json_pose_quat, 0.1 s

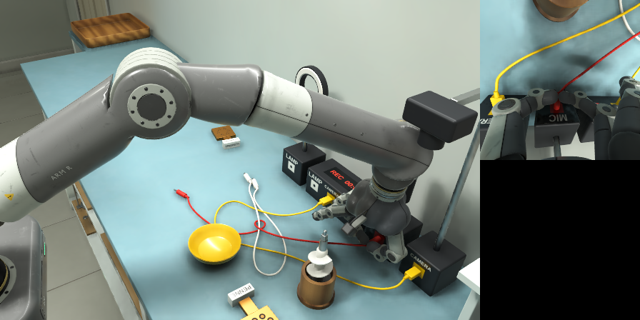R 776 -73 40, 8 19 -98, -29 94 16, 0, tips 0 -15 159, 30 112 167, 0 7 160, -30 111 167. Base. Camera 317 -576 689, 28 77 -57, 94 -34 0
{"arm": {"position": [0.776, -0.073, 0.040], "rotation": [0.053, -0.144, 0.984, 0.088], "gripper": 0.000, "thumb": [0.000, -0.015, 0.159], "index": [0.030, 0.112, 0.167], "middle": [0.000, 0.007, 0.160], "ring": [-0.030, 0.111, 0.167]}, "base": [0.000, 0.000, 0.000]}

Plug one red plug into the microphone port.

{"arm": {"position": [0.782, -0.070, 0.042], "rotation": [0.056, -0.148, 0.983, 0.087], "thumb": [0.000, -0.004, 0.152], "index": [0.030, 0.110, 0.168], "middle": [0.000, -0.008, 0.151], "ring": [-0.030, 0.109, 0.169]}, "base": [0.000, 0.000, -0.001]}
